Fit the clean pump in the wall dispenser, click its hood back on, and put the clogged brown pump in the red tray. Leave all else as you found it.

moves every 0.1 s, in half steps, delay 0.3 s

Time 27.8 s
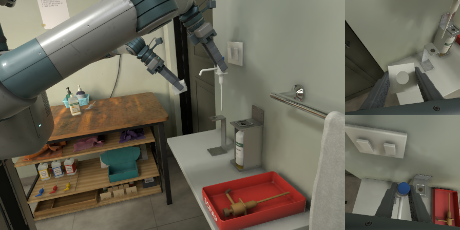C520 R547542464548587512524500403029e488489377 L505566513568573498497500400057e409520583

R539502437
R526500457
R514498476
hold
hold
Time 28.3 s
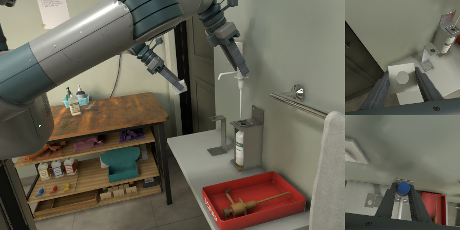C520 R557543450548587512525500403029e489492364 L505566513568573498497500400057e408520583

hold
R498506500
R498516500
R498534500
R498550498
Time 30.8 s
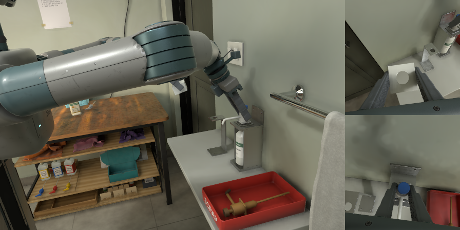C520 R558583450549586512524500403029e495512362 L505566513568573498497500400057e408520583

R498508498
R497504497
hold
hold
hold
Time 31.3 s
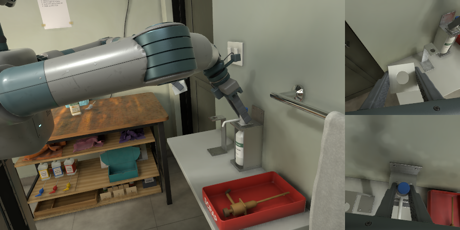C520 R558585450549586512524500403029e495513362 L505566513568573498497500400057e408520583

R498502498500500502527
hold
hold
hold
R493490496
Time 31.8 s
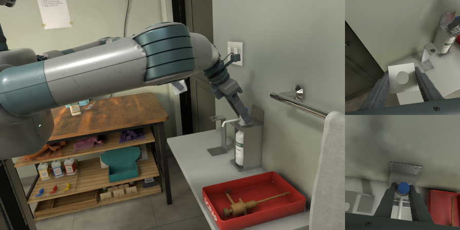C520 R558585450549587512524500403056e495513363 L505566513568573498497500400057e408520583

R485478495
R473456492 L501496494
R460432487 L505496485500498502500
R453420473500498498500 L517496469499496504500
R451424452501496496500 L532494450500494508500
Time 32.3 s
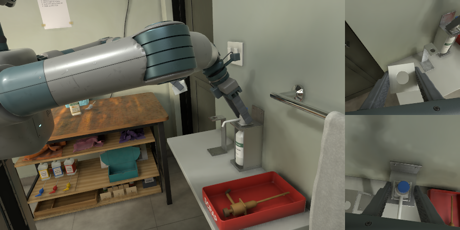C520 R555581449549587512524500403056e495511361 L505566513568573498497500400057e409520583

R455442426503494495500 L548492431500492510500
R461462399504490493500 L561490413499490512500
R464476379504488491500 L567490402499488514500
R464482371505488489500 L568490399499486514500
R464482371505488489500e442512358 L568490399499486514500
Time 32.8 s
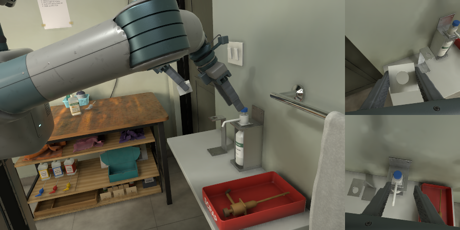C520 R546568438551584515527501404056e490503345 L513565502563577500502499400057e424516573

R463482373505488489500e431516359 L568490401499486512500
R463482375503486488500e423522361 L567490402499488512500
R463482375503488488500e414532364 L568492407499488512500
R466482379503488488500e409532377 L574494410497490512500
R470484391504490491500 L576498417498490510500
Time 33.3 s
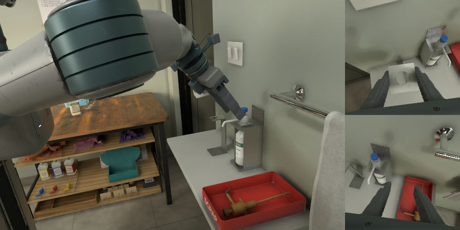C520 R539564409557579523537501407056e476506312 L529564480554584506513499401057e448511548

R474488414504490493500 L577502421498490510500
R481490440501494494500 L580502426498492508500
R487492466 L578506429498492508500
R493496486 L574510437499494506500
L559520448499494504500
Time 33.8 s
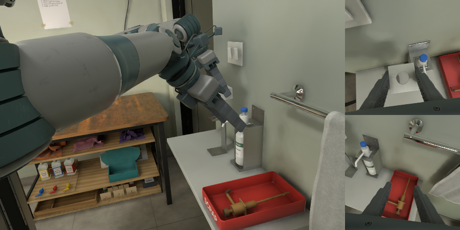C520 R533561386561573530544500410056e457513289 L548564459544590509521500402057e462510520

R498498502500500500500 L541530466
L520542482
L507552497
L500550502
L499538504
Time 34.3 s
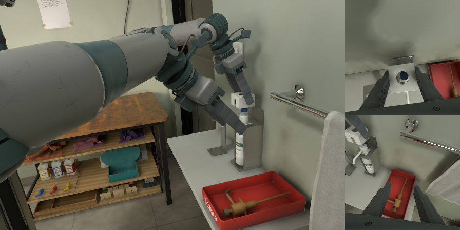C520 R532561384561573530544500410056e456514287 L559569450540591510525500403057e467514499

L498524502
hold
hold
hold
hold
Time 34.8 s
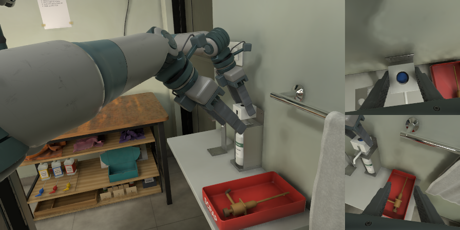C520 R532561385561573530544500410056e455514287 L559578449541591510524500403057e468519500

hold
hold
R497496503 L497496505
R497496505 L496496507
hold
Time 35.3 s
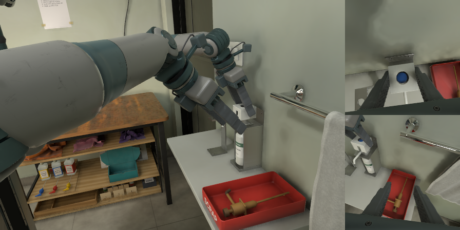C520 R532561385561573530544500410056e455514287 L559577450541591510524500403057e468519500

L495498503
hold
hold
hold
L496500501
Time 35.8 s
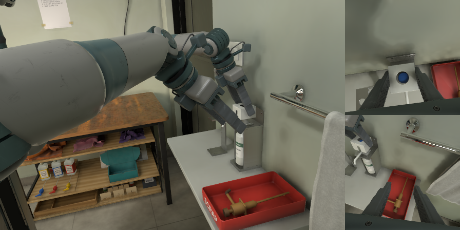C520 R532561385561573530544500410056e456513288 L559577450541591510524500403057e467519501

L496502501
L496510499
L496516499500498500500
L496522499
L498526502
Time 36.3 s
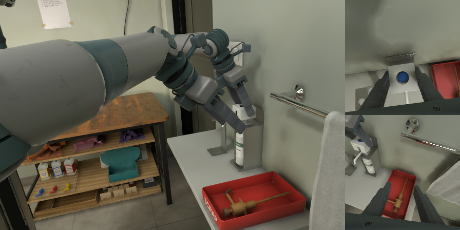C520 R532561385561573530544500410056e456514288 L559578450541591510524500403057e467519501

L498524502
L496518501
L496508501
hold
hold
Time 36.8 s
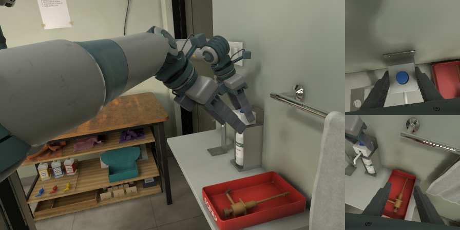C520 R532561385561573530544500410056e456514288 L559584450541591511525500403057e468522500

L498504502
L500512502
L500522502
L502532502
L502540502
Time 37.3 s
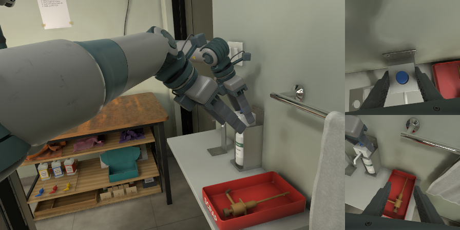C520 R532561385561573530544500410056e456513288 L559584450541591511525500403057e468523500

L503546503
hold
L502538502
L500526502
L498514502
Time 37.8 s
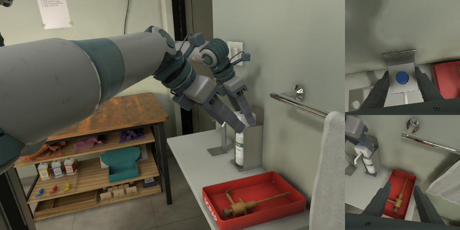C520 R532560385561573530544500410056e456514288 L559585450542590511525500403057e468523500

L496504501
L496496501
hold
L496494501
hold
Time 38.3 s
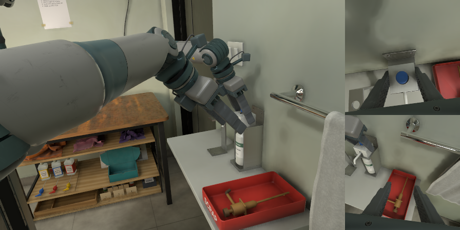C520 R533561385561573530544500410056e456514288 L559585450542590511525500403057e468523501

hold
L496494501499500504533
hold
L496496501
hold
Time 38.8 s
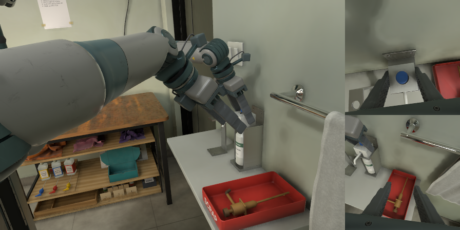C520 R532561385561573530544500410056e456514288 L559584450541591511525500403081e468522501

L496498501500500500500
L490484500
L482466498
L468438495
L456420496
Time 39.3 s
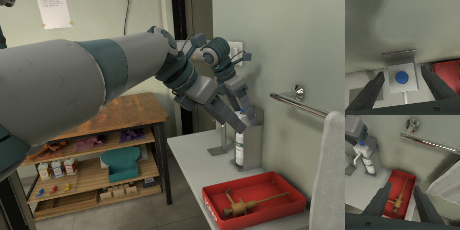C520 R532561385561573530544500410056e456513288 L559584450540591511525500403090e468522500

L440416501
L430428511
L427448516
L430464521
L443476518
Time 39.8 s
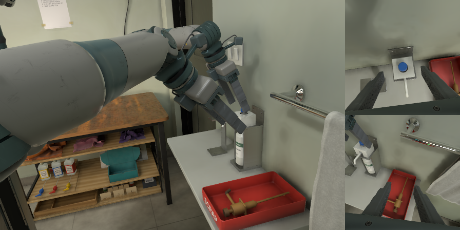C520 R532561385561573530544500410056e456514288 L547567450541591511525500403090e465512507

L458486513
hold
hold
L496498501
hold
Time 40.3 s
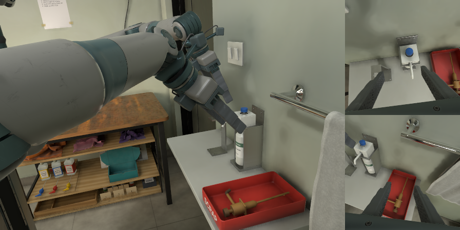C520 R532561385561573530544500410056e456514288 L538563452541591511525500403090e462508516

hold
hold
hold
hold
hold
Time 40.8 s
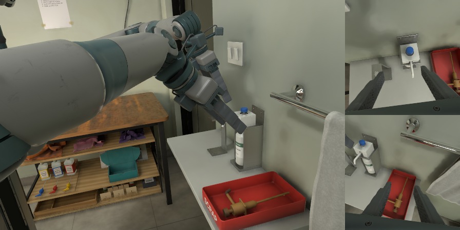C520 R532561385561573530544500410056e456514288 L538563452540591511525500403090e462508516

hold
hold
hold
hold
hold
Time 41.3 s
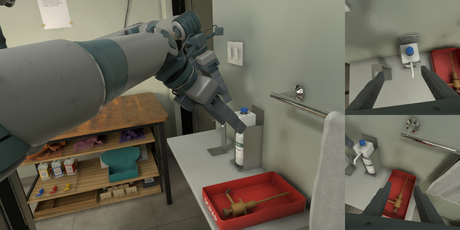C520 R532561385561573530544500410056e456514288 L538563452540591511525500403090e462508516

hold
hold
hold
hold
hold
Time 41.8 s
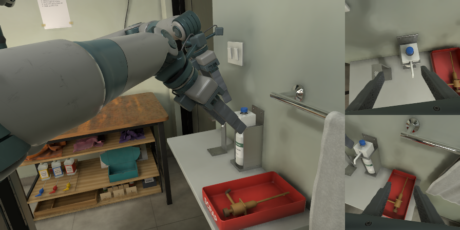C520 R532561385561573530544500410056e456514288 L538563452540591511525500403090e462508516

done
